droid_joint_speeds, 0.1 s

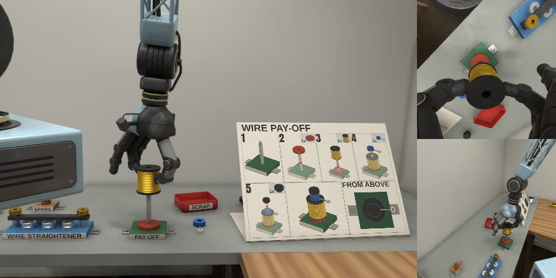R joints 7 32 28 133 -25 18 -53, 497 170 141, -1 12 -99, -5 99 12, 46, tips 0 -38 160, 30 94 176, 0 31 161, -30 96 176. Torso joints 582. Base. Camera -61 -549 389, 72 67 -17, 69 -73 3

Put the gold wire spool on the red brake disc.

[-0.16, 0.14, -0.19, -0.01, -0.11, -0.16, 0.09, 0.80, 0.000, 0.000, 0.000, 0.000, 0.000, 0.000, 0.000, 0.000, 0.000, 0.000, 0.000, 0.000, -0.001, 0.000, 0.000, 0.00]
